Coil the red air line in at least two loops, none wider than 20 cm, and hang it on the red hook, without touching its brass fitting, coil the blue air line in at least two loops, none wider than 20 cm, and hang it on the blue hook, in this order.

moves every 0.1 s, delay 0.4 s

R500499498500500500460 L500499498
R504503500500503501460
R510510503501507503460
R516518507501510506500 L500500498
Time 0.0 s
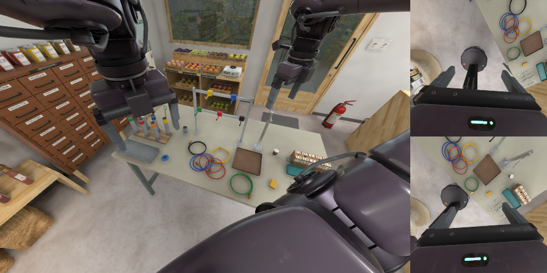C546 R566567354499600500585500553110e586494279 L470558304500600500585500553110e441483224

R521524510501513507500
R522529510501515508460
R520533510500516508460
R516537509499516507460
R512542509498516507470
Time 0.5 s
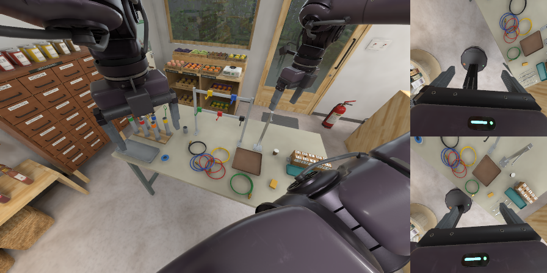C546 R571573357493600501590506543090e591498281 L470558304500600500585500553110e441483224

R508546507497516506500
R504548507496514505500e511527515
R498549505496513505500
R493549504495512504500
R488548503495511503500
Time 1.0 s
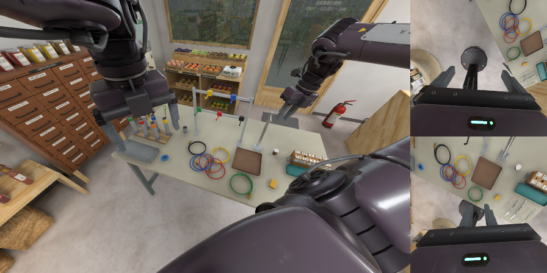C546 R580594363479598503597520514024e603513285 L469558304500600500585500553110e440483224

R485548502495509502500
R481546501495508501500
R477545500495507500500
R474543499495506500500
R471541499495506499500
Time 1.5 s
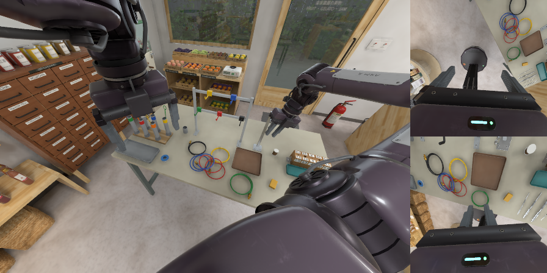C546 R577622366471596498595528489024e608529294 L469558304500600500585500553110e440483224

R469539498496505498500
R467538498496503497500
R464535498497502496500e477550518
R461532498498502495500e474534519
R460529500499501494500e471525520
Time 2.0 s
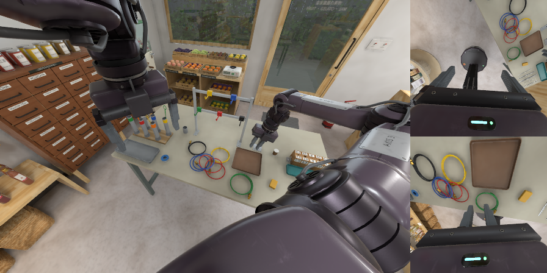C546 R564644367471595493593527475024e606552305 L469558304500600500585500553110e440483224

R458528500500500493500e467526520
R457524502502500492500
R457520504504499491500
R459516506506498491500
R461512507507498491500
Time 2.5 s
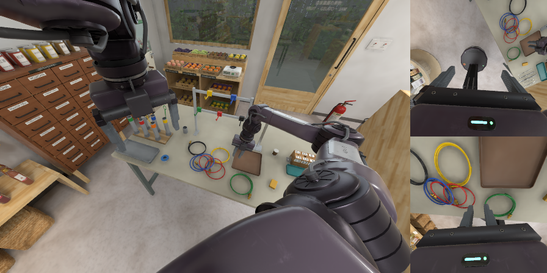C546 R542666367479597488594516470024e594575314 L469558304500600500585500553110e440483224

R468507506507499492500
R477503504505499495500
R488501502503499497500
R496500500
hold
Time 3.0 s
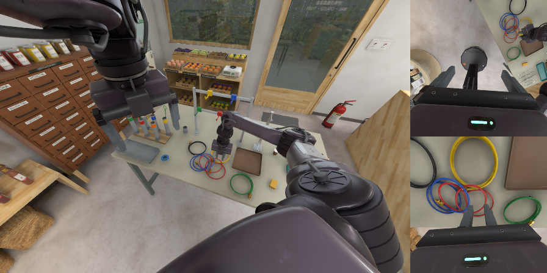C546 R522675371495600495596504472024e575587322 L470558304500600499585500553110e441483223

hold
hold
hold
hold
R499498497
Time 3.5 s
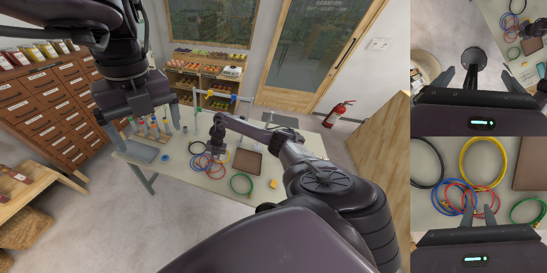C546 R515676372500600500596500474024e568589324 L470558304500600500585500553110e441483223

hold
hold
hold
R499501499
R499512500
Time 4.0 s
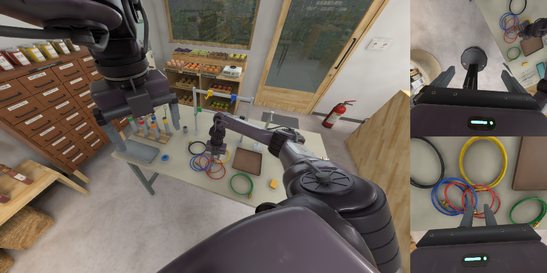C546 R515676372500600500596500474024e568589324 L470558304500600499585500553110e441483223

R498523501
R498526501
R499524500
R500520499
R500515498
R500507498
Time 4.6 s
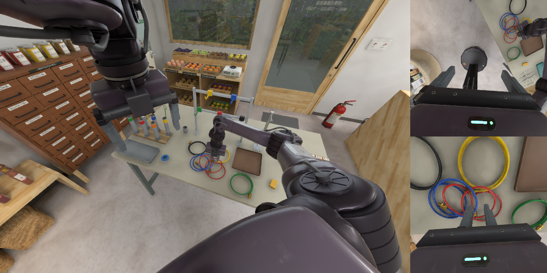C546 R515682373500600500596500474024e566591324 L470558304500600500585500553110e441483224

R500501498
hold
R500499499501500500476
hold
hold
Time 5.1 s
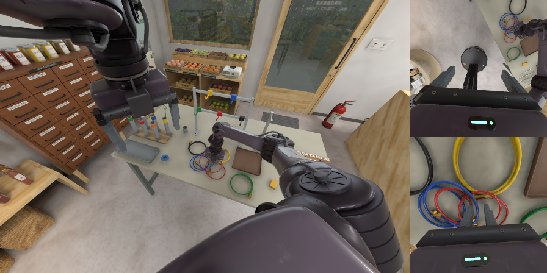C546 R514692373500600500596500474024e562594323 L470558304500600499585500553110e441483223

hold
hold
hold
hold
hold
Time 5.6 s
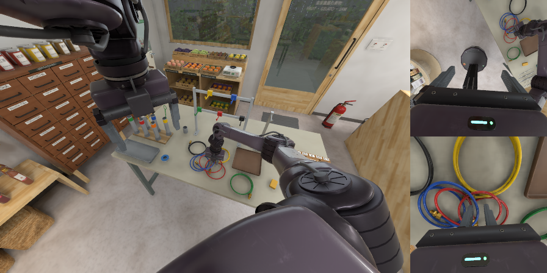C546 R514692373500600500596500474023e563594323 L470558304500600499585500553110e441483223

R490495497
R480491496499500501500
R473493496
R470497496
R468499496
R469499496
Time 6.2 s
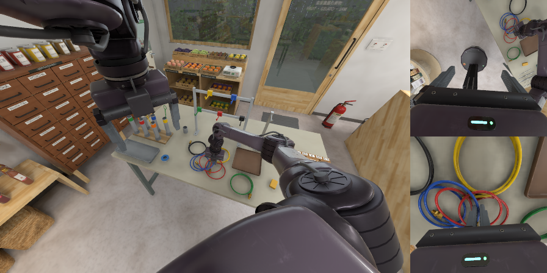C546 R514692373500600500596500474005e562594323 L470558304500600499585500553110e441483224

R469499495
R470500495
R472503496
R475506496
R480508497
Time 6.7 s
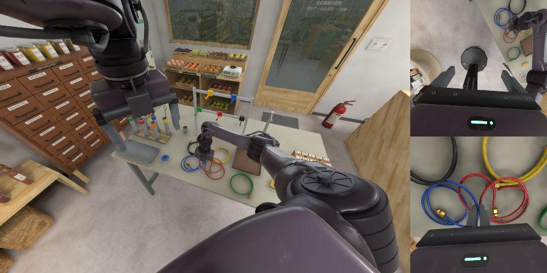C546 R499690372499600499596500474005e550595325 L470558304500600499585500553110e441483223

R485507497
R492503497
hold
hold
R501499498
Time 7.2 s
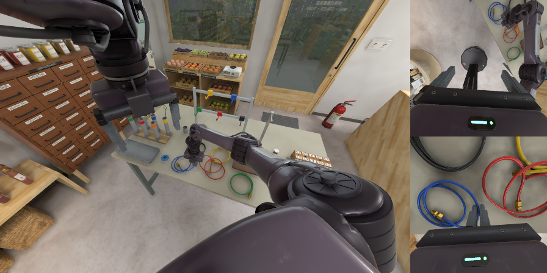C546 R483693370499600499596500474005e535595324 L470558304500600500585500553110e442483224

hold
R500499498500500500519
hold
hold
hold
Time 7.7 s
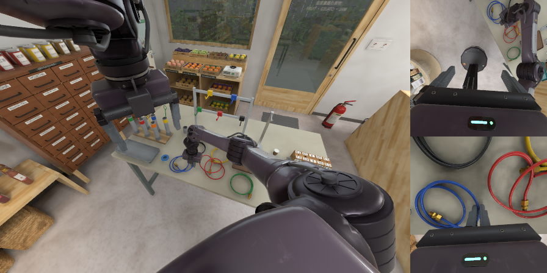C546 R481694370499600500596501474005e532596323 L470558304500600500585500553110e441483224

hold
hold
R500494498
R500482498
R503473498500498500510e511491507
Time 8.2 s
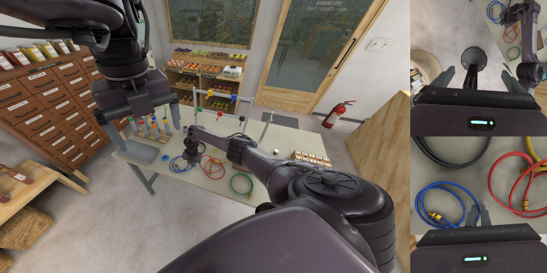C546 R481694370499600500596501474015e532596323 L470558304500600499585500553110e442483224

R509475496500491500500
R515483494500486499500
R518492493500483499500
R518497494500482500500
R518499494500482500500
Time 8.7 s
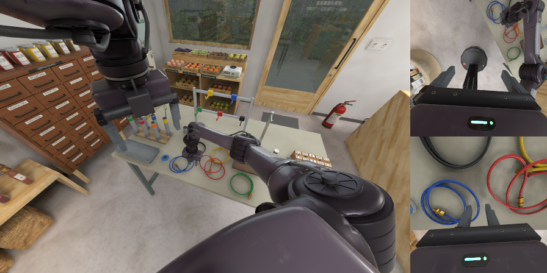C546 R481688370499600500597501475034e536594325 L470558304500600499585500553110e442483224

R518499493500482500500
R518499493500482500500
R517499494500483500500
R514499495500486500500
R511499496500490499500
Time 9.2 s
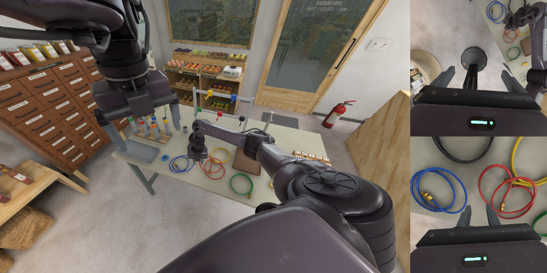C546 R490683368500600500600500506034e548593326 L470558304500600499585500553110e441483224

R506499497500494499500
R502498498500497500500
R500498498
hold
hold
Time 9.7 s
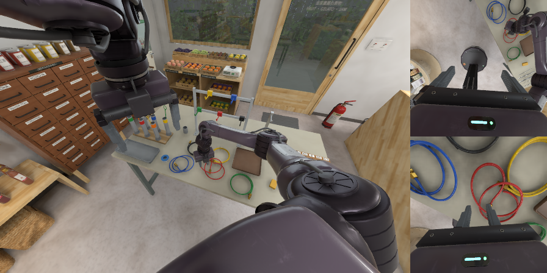C546 R498684365500600500594500534034e557592326 L470558304500600499585500553110e441483224

R497510502500504500509
R494522506500508500500
R495525505500507500500
R497522502501504500500
R499518499501502500500
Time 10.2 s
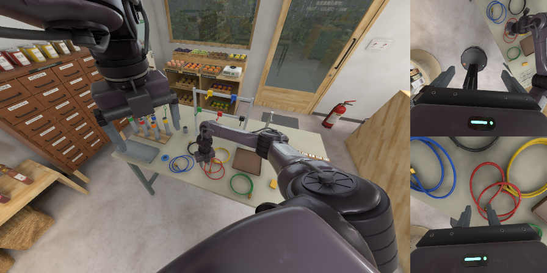C546 R499684365500600500593500536034e558592326 L470558304500600499585500553110e441483224

R500514498
R500508499
hold
hold
R500499499500500500460
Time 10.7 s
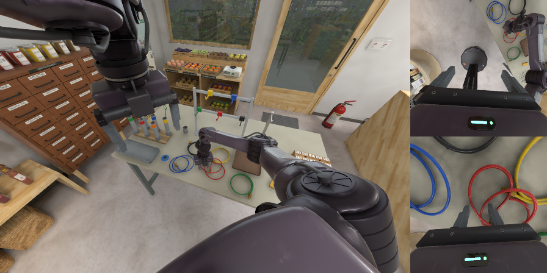C546 R497696367500600500596500528043e550596324 L470558304500600499585500553110e441483223

R500499499500500500460
R500499499500500500460
R500499498
hold
R500499498501500500465
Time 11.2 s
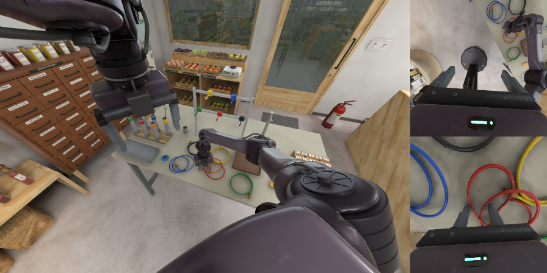C546 R497698368500600500596500528043e549597324 L470558304500600500585500553110e441483224

hold
hold
R500499499
hold
hold
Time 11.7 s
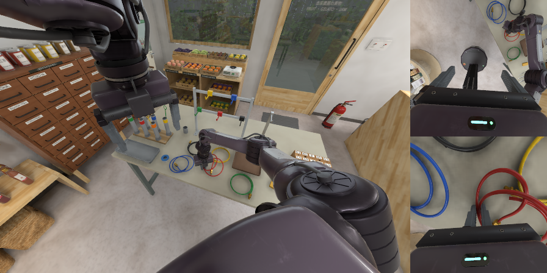C546 R497698367500600500596500528009e549597324 L470558304500600499585500553110e441483224

hold
hold
hold
hold
hold
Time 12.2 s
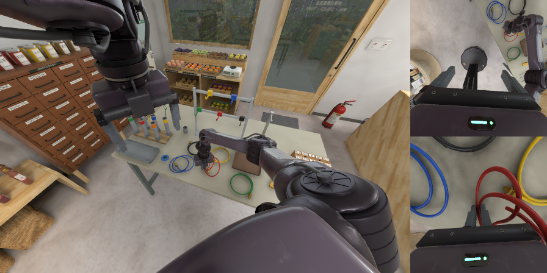C546 R497698368500600500596500528009e550597324 L470558304500600500585500553110e441483224

hold
hold
hold
hold
hold
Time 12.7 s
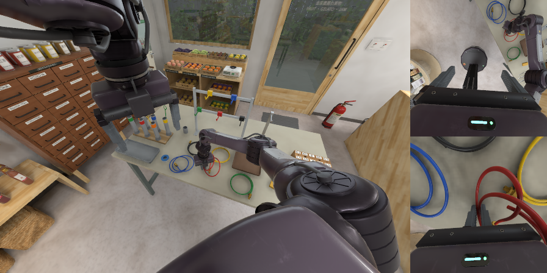C546 R497698368500600500596500528009e550597324 L470558304500600499585500553110e441483224

hold
hold
hold
hold
hold
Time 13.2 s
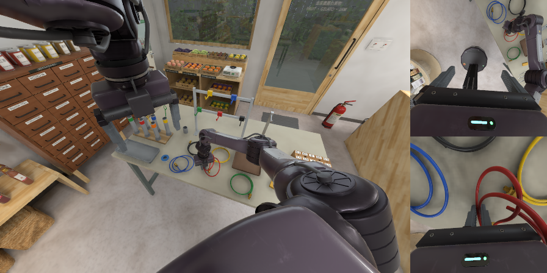C546 R497698368500600500596500528009e550597324 L470558304500600499585500553110e441483224

hold
R500485499500500500507
R500470499500501500500
R500461499503505502500e521487506
R499461498506509505500
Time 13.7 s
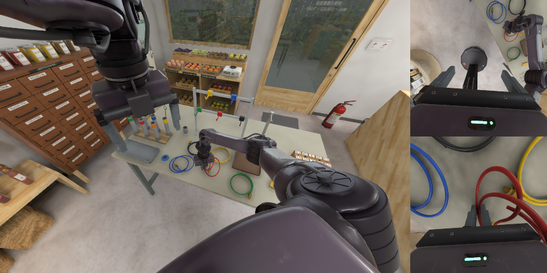C546 R497698368500600500596500528009e549597324 L470558304500600499585500553110e441483224

R499468497507511507507
R499475497508513508500
R499479498509514509500
R499481498509513509500
R499481498509513508500
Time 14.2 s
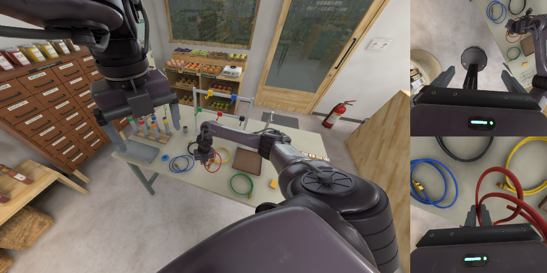C546 R497681367495600507598504519011e560592325 L470558304500600499585500553110e441483223

R499480498510514508500
R499480499510514509500
R500481500509513509500
R501482502509513508500
R501482504509514508500
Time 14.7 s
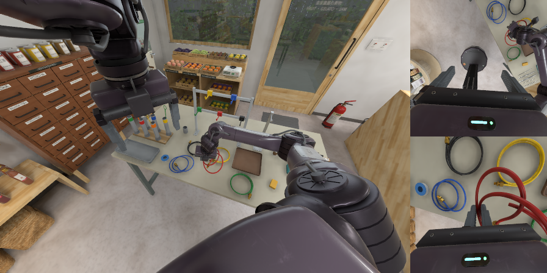C546 R496671367484596524598517497011e575590321 L470558304500600499585500553110e441483224

R501483505510514508500
R501483506510513508500
R502484509510513509500
R503484511510514509500
R503485511509514508500e504496499
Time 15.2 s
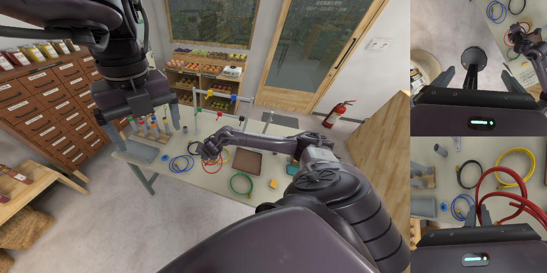C546 R496660369478585547589537474011e585587317 L470558304500600499585500553110e441483224

R503485513509513508500
R504486516510513509500
R504487516510514509500
R505487517510514508500
R505488519510514508500
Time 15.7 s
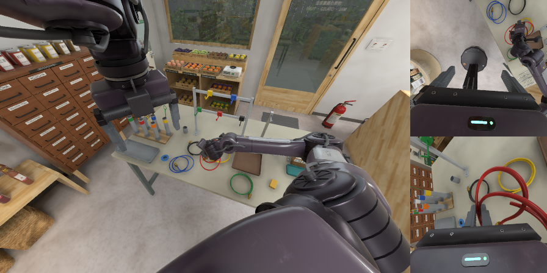C546 R498652375481572567573556461011e590585314 L470558304500600499585500553110e441483224

R505489521510514509500
R505488521510513509500
R505488521510513508500
R506488521510514508500e482502512
R506488520509514509500e480501513
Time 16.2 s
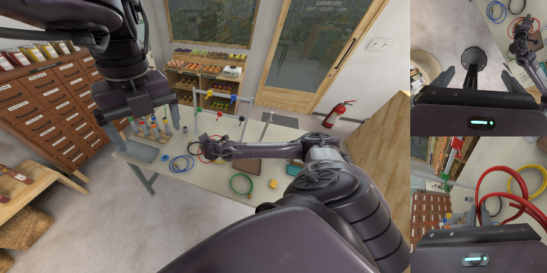C546 R501646385491556582551574456011e589585315 L470558304500600499585500553110e441483224

R506488520509514509500
R506489519510514508500
R506489519510514508500
R506488519510514509500
R507489519509514509500
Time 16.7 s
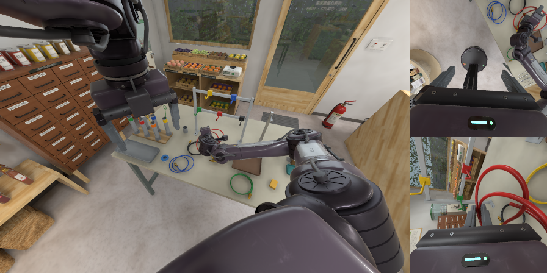C546 R504640396504542591529586459011e580586320 L470558304500600499585500553110e441483224

R506490517509513507500e475509503
R505491513508511506500
R504493508505507505500
R502495505503504503500
R502497502502503501500
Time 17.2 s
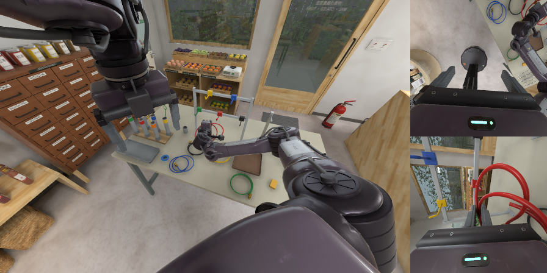C546 R508635409525526593502596472011e567587326 L470558304500600500585500553110e441483224

R500497500501502501500
R500498499501501501500
hold
hold
hold
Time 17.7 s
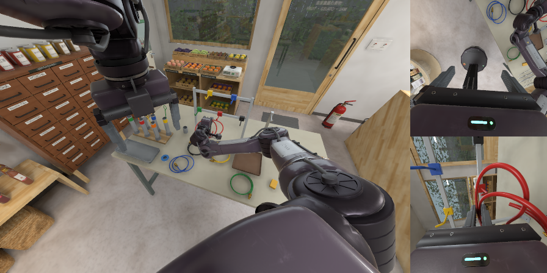C546 R510632414534521592494598480011e560589327 L470558304500600500585500553110e441483223

hold
hold
hold
hold
hold
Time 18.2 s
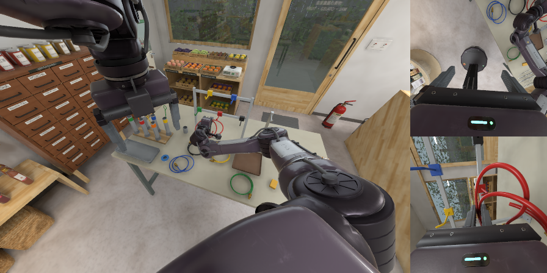C546 R510632414534521592493598480011e559589327 L470558304500600499585500553110e441483223

hold
hold
hold
hold
R503497509
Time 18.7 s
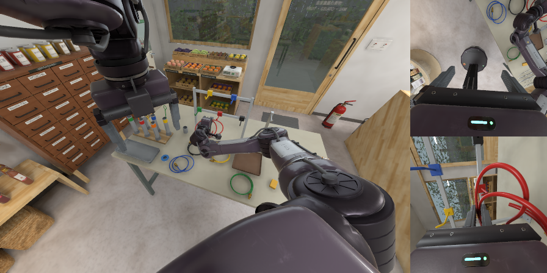C546 R510632414534521592493598480011e559589327 L470558304500600499585500553110e441483224

R507496519
R510497524e499514491
R511498526e495517491
R510500525e493513494
R509503522e490510496
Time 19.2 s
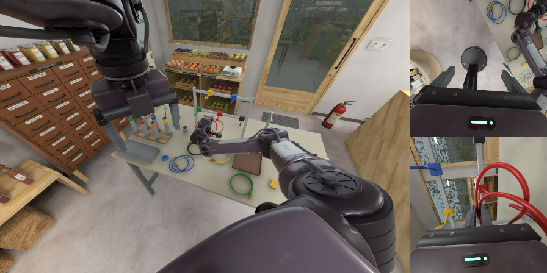C546 R511632417534521592493598481011e560590326 L470558304500600500585500553110e441483224

R506509515e487510495 L499499498
R503514508e486510495
R501514503e487508496
R501511501e489507497
R501506499e492504498
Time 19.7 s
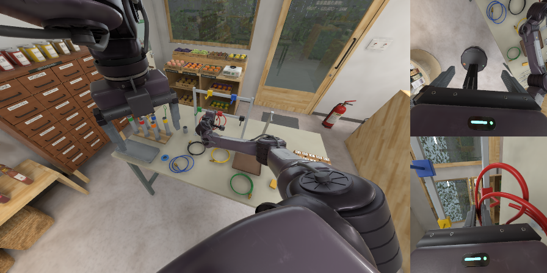C546 R517633431534521592493598480011e558596323 L470558304500600500585500553110e441483223

hold
hold
hold
hold
hold
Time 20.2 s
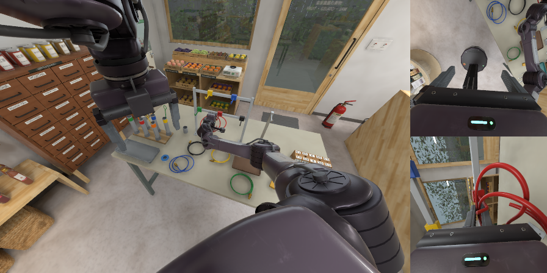C546 R517639434534521592493598480011e553600321 L470558304500600500585500553110e441483223

R500497499
hold
hold
hold
hold
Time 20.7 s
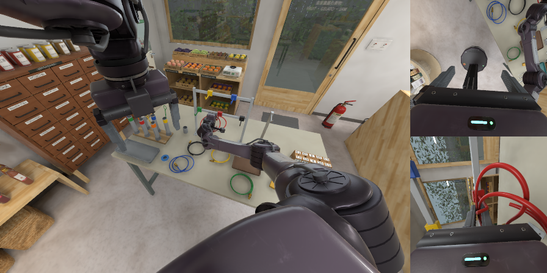C546 R517639433534521592493598480011e553600321 L470558304500600499585500553110e441483223

hold
hold
R499498498500500500516
hold
hold
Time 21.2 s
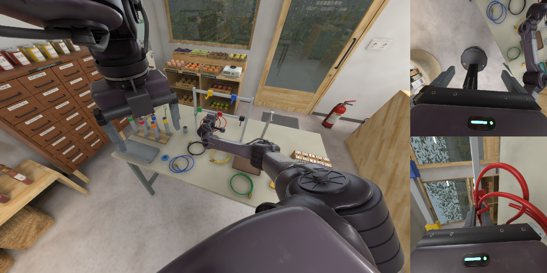C546 R517639434534521592493598480011e553600321 L470558304500600499585500553110e441483223

hold
hold
hold
R500498496
R496497487
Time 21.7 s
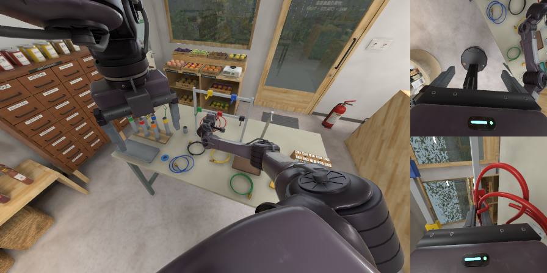C546 R517639434534521592493598480015e553600321 L470558304500600499585500553110e441483223

R492495476
R487492466
R486490462
R488491465
R490493473
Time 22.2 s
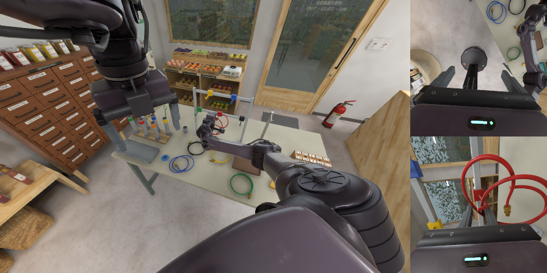C546 R516639430534521592493598480027e554600320 L470558304500600499585500553110e441483223

R494496485e496497503
R498497494
hold
hold
hold
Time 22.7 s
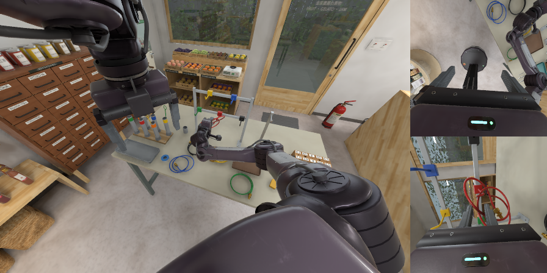C546 R510635415533521592493598480027e557600321 L470558304500600500585500553110e441483224

hold
hold
R499499498495496484497
R499499498489493468500
R500498499487492463500
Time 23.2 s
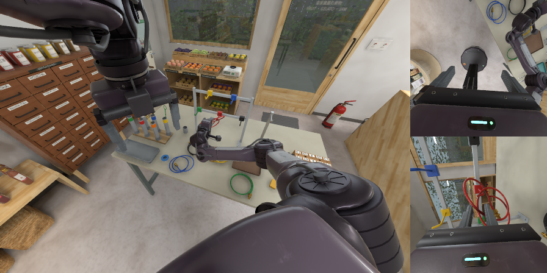C546 R510635413534521592493598480027e556599321 L470558304500600499585500553110e441483224

R500498498487492466500e504486508
R500498498492495479500
R500498498498498493497
hold
R499499498500500501497
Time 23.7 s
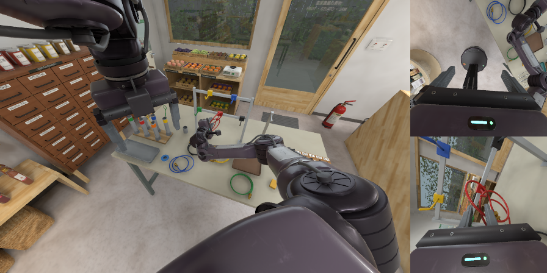C546 R510635413534520592538586467024e557595324 L470558304500600499585500553110e441483224

hold
R500498498500501500497
hold
R500498498500500500497
hold
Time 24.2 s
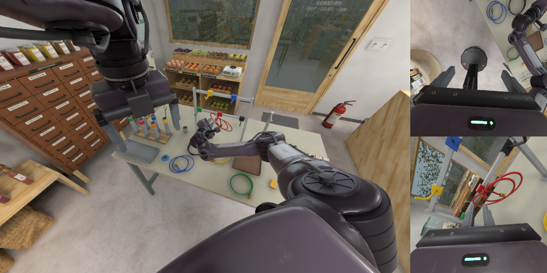C546 R510635414533521592549580464018e558593325 L470558304500600499585500553110e441483224

R500499498500500500497
hold
R499499498500500500497
hold
hold
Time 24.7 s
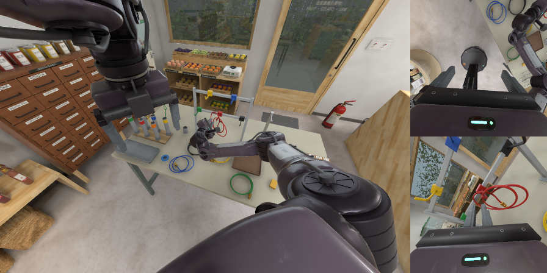C546 R510635414534521592549579464008e558593325 L470558304500600499585500553110e441483224

hold
hold
hold
R500498497
hold
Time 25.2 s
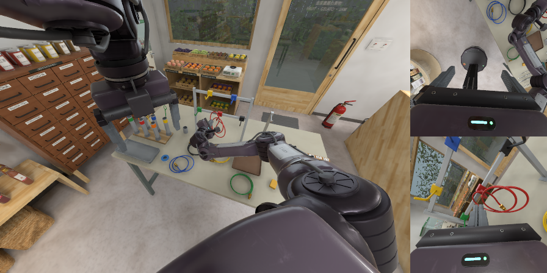C546 R510636414534521592549579464000e558593325 L470558304500600499585500553110e441483224

hold
hold
hold
hold
hold
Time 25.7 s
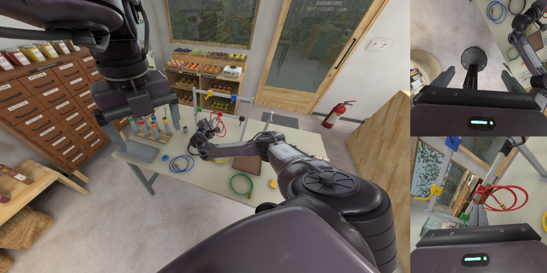C546 R510635413534521592549579464000e558593325 L470558304500600499585500553110e441483224

hold
R499499498
hold
hold
hold
